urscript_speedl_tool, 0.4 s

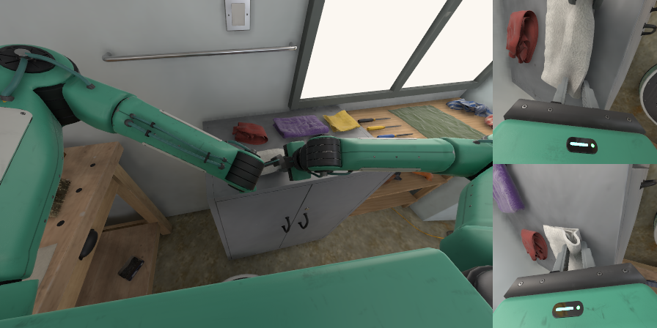R 126 436 385, -25 80 55, 16 59 -79, 23. L -3 440 352, 1 80 61, 15 60 -79, 27. Base. Head -8 48. Camera 1369, 0 75 67, 100 0 0

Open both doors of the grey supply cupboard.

speedl(in_tool([-0.001, 0.003, -0.015, -0.12, 0.00, 0.01]), a=5) # right
rq_move(176) # right
speedl(in_tool([0.003, 0.004, -0.020, -0.12, 0.01, -0.02]), a=5) # left
rq_move(177) # left
set_base([0.000, 0.000, 0.000])
set_head([0.00, 0.00])
